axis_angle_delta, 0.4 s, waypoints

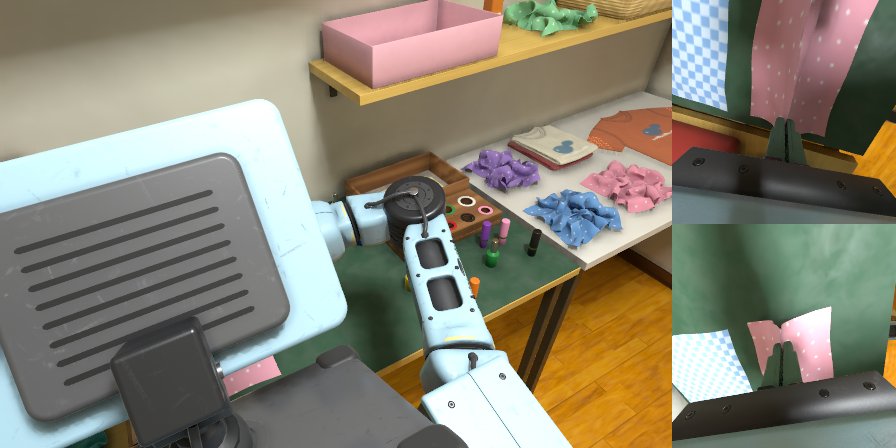R 506 -84 78, 15 1 -99, -99 -1 -15, 2. L 507 99 78, 15 0 -99, -99 -1 -15, 2. Base. Camera -69 -46 762, 72 -30 -63, -44 -90 -7

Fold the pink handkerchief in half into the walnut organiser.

right position: 2.1 0.1 3.3; rotation: -0.01 -1.00 0.00 9.3; gripper: 0.0
left position: 2.1 0.0 3.2; rotation: 0.02 -1.00 0.00 9.5; gripper: 0.0
base: 0.0 0.0 0.0
